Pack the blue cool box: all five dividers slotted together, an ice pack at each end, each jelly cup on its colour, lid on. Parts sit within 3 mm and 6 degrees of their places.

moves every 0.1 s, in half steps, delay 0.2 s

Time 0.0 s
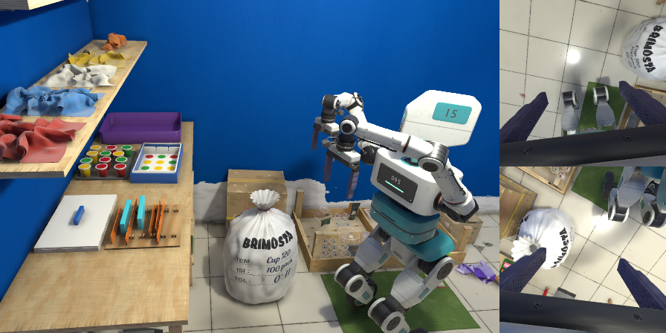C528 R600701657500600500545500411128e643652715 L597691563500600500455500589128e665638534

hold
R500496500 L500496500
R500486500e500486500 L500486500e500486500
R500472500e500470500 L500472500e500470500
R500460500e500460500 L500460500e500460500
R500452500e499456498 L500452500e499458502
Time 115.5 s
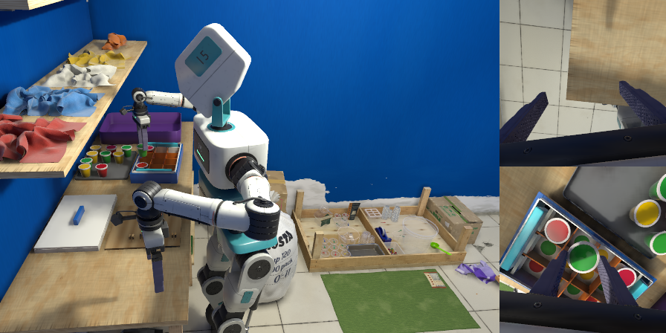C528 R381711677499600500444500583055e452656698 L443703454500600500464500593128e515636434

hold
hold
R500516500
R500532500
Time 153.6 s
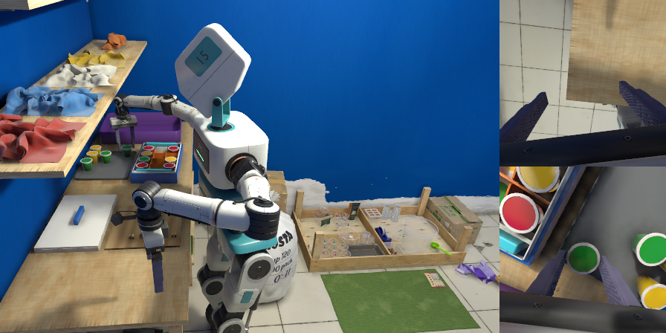C528 R347729712500600500411500455058e416654681 L443703454500600500464500593128e515636434

hold
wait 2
R500480500
R502458500500500500497
R514434497500494500500
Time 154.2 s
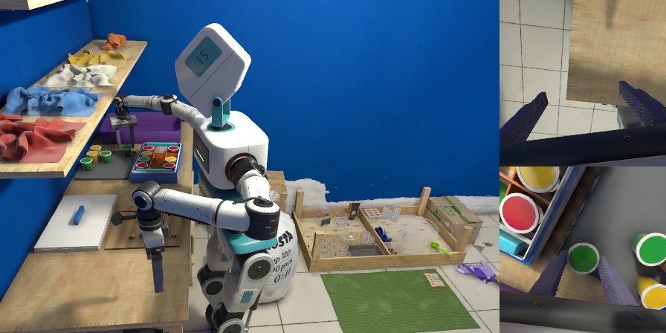C528 R347727712500600500411500455056e416653681 L443703454500600500464500593128e515636434

R529422493500488500500
R553430488500486500500
R574448483500484500500
R591468477500482500500
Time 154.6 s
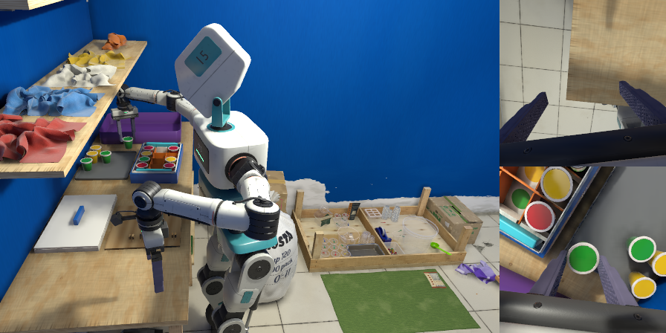C528 R354713710500600501414500449055e426650688 L443703454500600500464500593128e515636434

R601482475498480498500e601532539
R605492474498480498500e599540529
R606500472498480498500e597534521
R606504472497478497500e600514514
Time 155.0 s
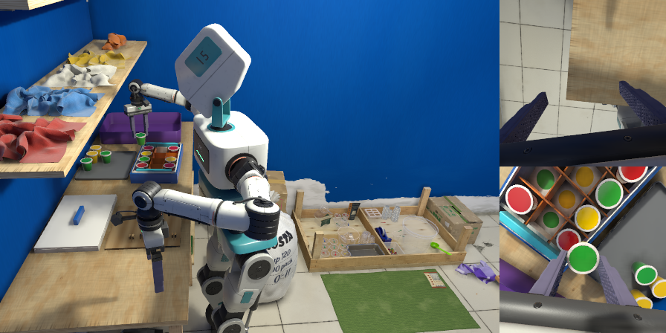C528 R375707705499600501422500437055e448657697 L443703454500600500464500593128e515636434

R609502473497478497500e605492509
R606500472498480498500e609478502
R604502472500480498500e607464494
R583512479500482498500e586460491
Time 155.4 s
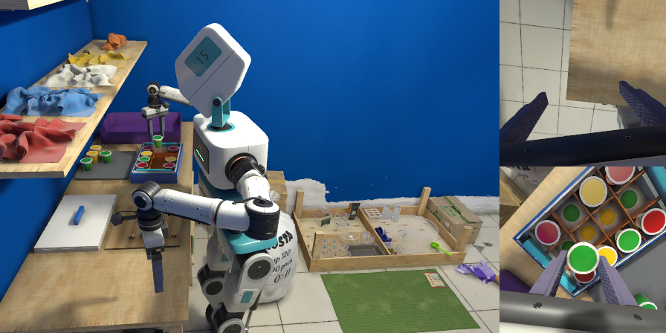C528 R398708699499600501433500426055e472657699 L443703454500600500464500593128e515636434

R556524485497486497500e555474490
R527522492
R509512496498498498500
R502502500
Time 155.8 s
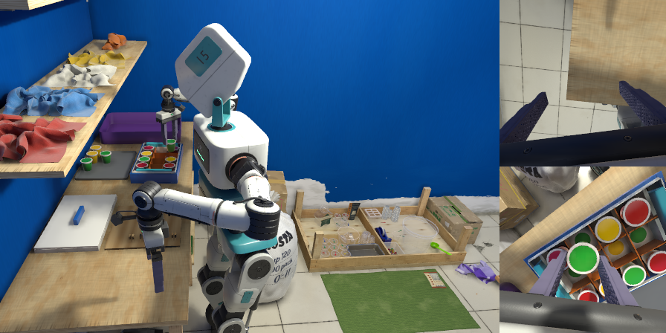C528 R411711696500600500441500419055e486652697 L443703454500600500464500593128e515636434

hold
hold
hold
R498516500
R498532500
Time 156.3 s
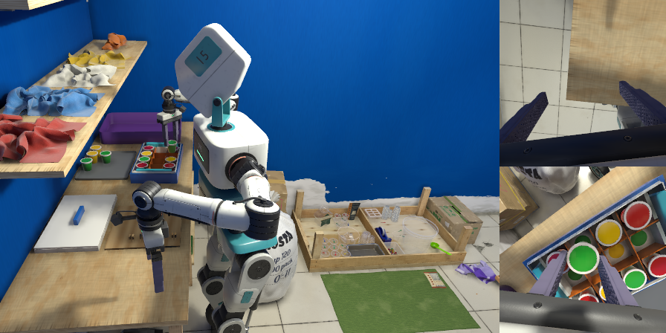C528 R411712696500600500441500419055e486652697 L443703454500600500464500593128e515636434

R500544502
R500548502e504508499 Le500500500
R500544500e504510499
R500538500e502506500
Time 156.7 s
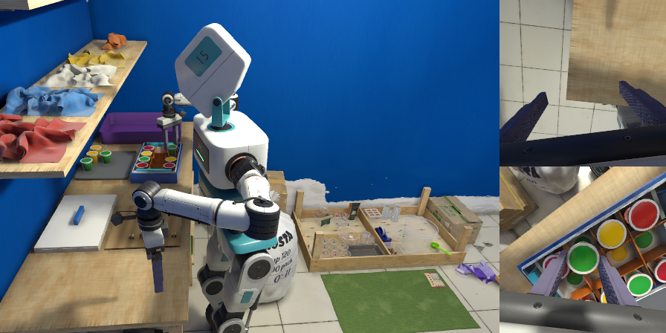C528 R411721696500600500441500419055e486653697 L443703454500600500464500593128e515636434

R500530500e502506500
R500520500500500500504
R500510500
hold
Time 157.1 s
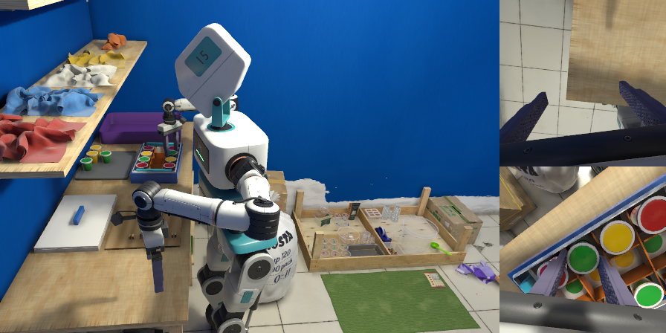C528 R411727696500600500441500419055e486654697 L443703454500600500464500593128e515636434

R500500500
hold
hold
R500492500
R500484500
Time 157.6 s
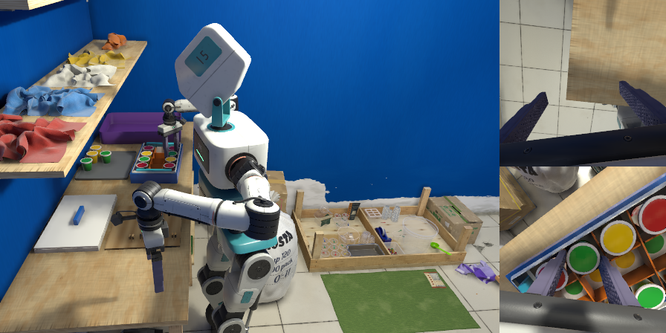C528 R411728696500600500441500419059e486654697 L443703454500600500464500593128e515636434

R500474500
R496466499
R469458497502500502500
R438458498503498503500e445496512
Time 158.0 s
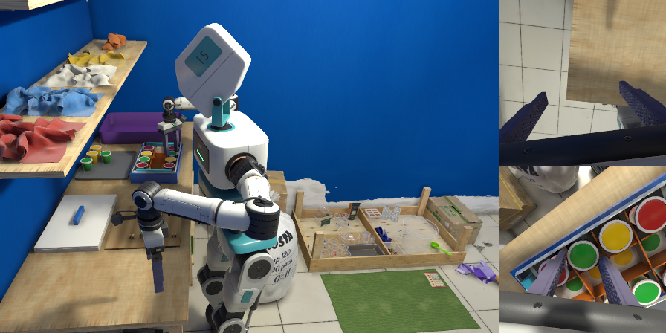C528 R411722696500600500441500419059e486653697 L443703454500600500464500593128e515636434

R411474495503498503500e421502512
R394492493503498505503e406500511
R388500492506498507500e402498504
R386500495506498507500e403500495
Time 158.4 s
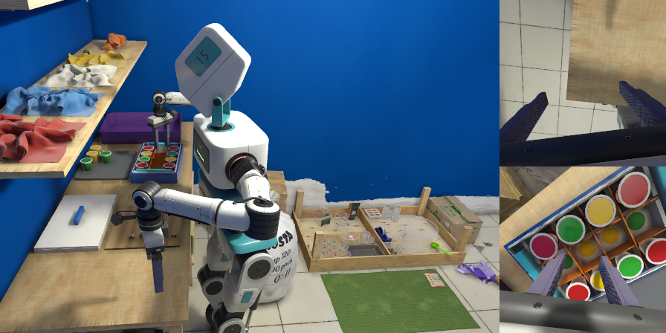C528 R393717695497600502442500419059e469653699 L443703454500600500464500593128e515636434

R386500495506498507500e403498489
R386500495506498509500e406498482
R388500494506498509500
R388500492504498509500
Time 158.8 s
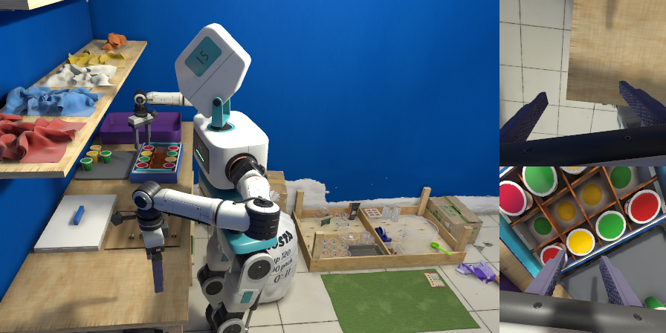C528 R368717694493600506443500418062e448652697 L443703454500600500464500593128e515636434

R386500495504498509500
R386500495506498509500
R388502494506498507500
R392508496506498507500
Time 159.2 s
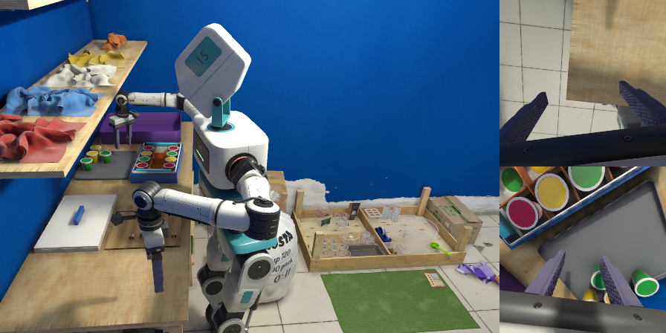C528 R343717693487599508444500417062e427653689 L443703454500600500464500593128e515636434

R420526498506498507500e435502449
R451538501504498507500
R479524505503500505500
R495510505
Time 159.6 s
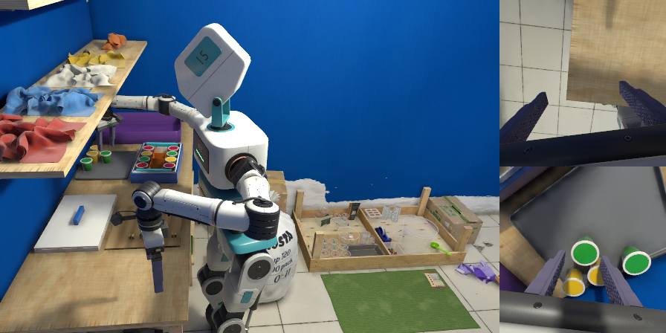C528 R326722691484598510446500416062e411654677 L443703454500600500464500593128e515636434

hold
hold
R500512500
R498524500
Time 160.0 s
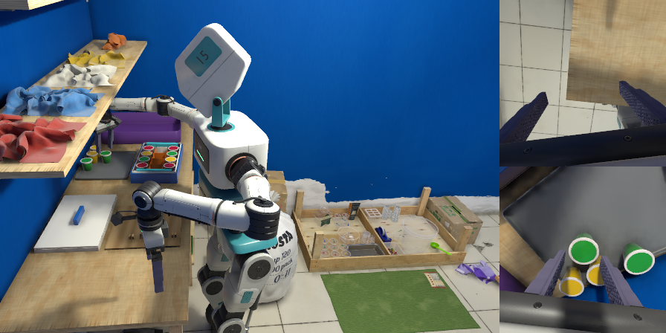C528 R325723692483598512445500416062e411654677 L443703454500600500464500593128e515636434

R498528500
R500524500
R502516500
hold
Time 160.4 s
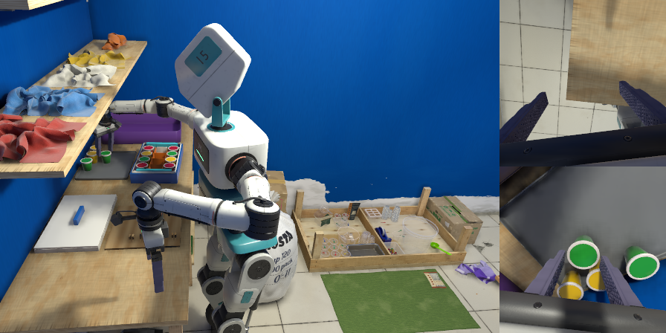C528 R325728692483598512445500416062e411656676 L443703454500600500464500593128e515636434

hold
R500498500500500500497
hold
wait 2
R498500500500500500497
